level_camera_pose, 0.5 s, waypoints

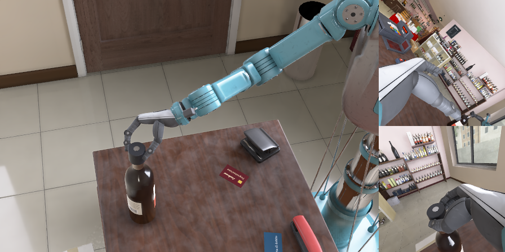R -110 1046 758, -41 56 -72, -88 -2 48, 36, tips 19 18 124, 22 69 125, 5 68 124. L 644 913 530, -94 -6 33, 33 -6 94, 96, tips 15 12 123, 21 -106 124, 4 -106 125. Camera 2272, 2 78 63, 100 -3 0
R472761439459556428412498548036t500500500i500500500m500500500 L661728383406494533533494594096t500500500i500500500m500500500

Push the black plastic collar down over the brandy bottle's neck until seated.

R473760439460557428413499548021t500530492i498481494m500491498 L661728382406494533533494594096
